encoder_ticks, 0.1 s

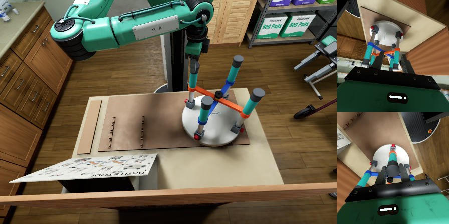R joints 81 19 -86 118 82 -94 32, 419 14 315, 1 2 -100, -92 40 -1, 35. L joints 75 81 -85 102 124 -65 -73, 514 398 316, 9 -64 -76, 99 13 0, 50. Torso joints 773. Base. Camera 916 -107 766, -54 0 -84, 8 100 -5
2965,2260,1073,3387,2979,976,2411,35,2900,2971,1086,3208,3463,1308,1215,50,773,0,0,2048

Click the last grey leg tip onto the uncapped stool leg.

2958,2260,1064,3380,2972,980,2406,26,2902,2969,1087,3205,3463,1304,1217,50,771,0,0,2048
